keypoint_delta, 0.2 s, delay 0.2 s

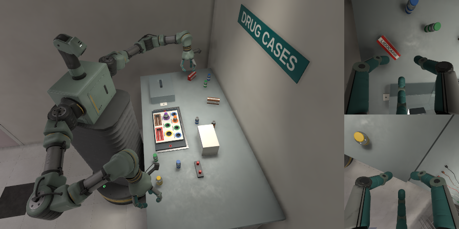R -122 796 255, 28 94 -21, 20 -27 -94, 47, tips 0 -32 147, 27 15 147, -28 16 147. L 100 829 1222, 14 98 -11, 67 -17 -72, 62, tips 0 39 147, 33 -20 146, -33 -19 147. Base. Camera 947, -3 74 67, 100 4 0

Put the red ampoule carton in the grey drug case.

R500500500501499496499501504t500500500i500500500m501499500 L516531540503503518492499493t500500500i500500500m500500500 B500500500
